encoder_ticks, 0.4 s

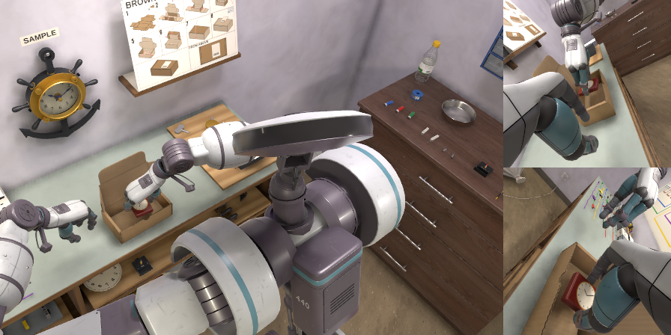R joints 74 35 -79 112 51 -52 -13, 606 69 79, 31 -4 -95, 11 99 0, 35, tips 21 20 153, 21 95 155, 8 56 79. L joints 58 69 -55 108 110 -52 -60, 578 275 124, 4 -17 -98, -21 96 -18, 16, tips 22 -33 153, 23 -83 154, 8 -55 93. Torso joints 516. Base. Camera -292 508 1367, 47 -49 -74, -63 -77 11
2893,2444,1146,3317,2631,1458,1904,35,21,20,153,21,95,155,8,56,79,2707,2834,1422,3273,3305,1455,1369,16,22,-33,153,23,-83,154,8,-55,93,516,0,0,2048

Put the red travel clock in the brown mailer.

2853,2436,1133,3277,2597,1500,1886,19,22,40,150,24,76,152,9,56,79,2707,2834,1422,3272,3306,1455,1368,16,21,-32,153,23,-84,154,8,-55,94,516,0,0,2048
